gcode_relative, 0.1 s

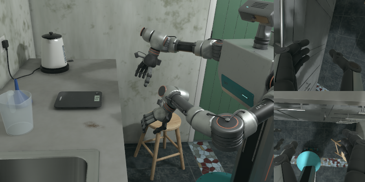R 524 -271 203, 33 -1 -95, -4 -100 0, 110, tips 0 -65 145, 23 63 147, 0 63 147, -23 62 147. L 548 -31 34, 44 -25 -86, -88 4 -46, 49, tips 0 34 145, 23 -33 147, 0 -32 147, -23 -33 147. Base. Camera 920 964 736, -26 -87 -42, -96 26 4

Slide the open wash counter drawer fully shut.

T1 G91 G1 X0.0 Y0.0 Z0.0 A0.0 B0.0 C0.0 S110.2
T2 G91 G1 X-3.0 Y1.2 Z2.0 A0.0 B0.0 C0.0 S49.7
